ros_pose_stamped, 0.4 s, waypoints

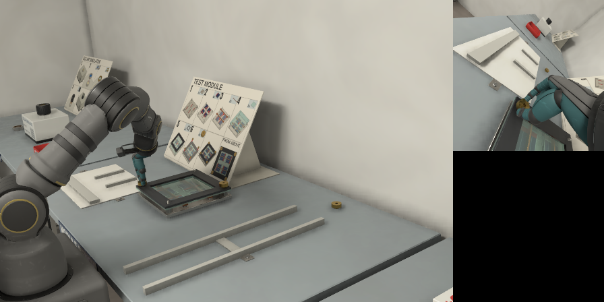R 443 336 51, 0 0 -100, 19 98 0, 9, tips 13 24 104, 13 54 105, 5 36 56. Base. Camera -78 -994 565, 50 81 -30, 84 -54 -8
pose: {position: {x: 0.4430, y: 0.3363, z: 0.0507}, orientation: {x: -0.097, y: -0.995, z: -0.001, w: 0.000}}
gripper: {position: 0.0092}
thumb: {thumb_x: 0.0131, thumb_y: 0.0236, thumb_z: 0.1041}
index: {index_x: 0.0129, index_y: 0.0542, index_z: 0.1049}
middle: {middle_x: 0.0051, middle_y: 0.0365, middle_z: 0.0557}
base: {forward: 0.0000, left: 0.0000, turn_left: 0.000}

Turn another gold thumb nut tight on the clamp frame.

pose: {position: {x: 0.4421, y: 0.3362, z: 0.0509}, orientation: {x: -0.228, y: -0.974, z: 0.000, w: 0.001}}
gripper: {position: 0.0000}
thumb: {thumb_x: 0.0176, thumb_y: 0.0607, thumb_z: 0.0841}
index: {index_x: 0.0205, index_y: 0.0178, index_z: 0.0832}
middle: {middle_x: 0.0051, middle_y: 0.0365, middle_z: 0.0537}
base: {forward: 0.0001, left: -0.0001, turn_left: 0.000}
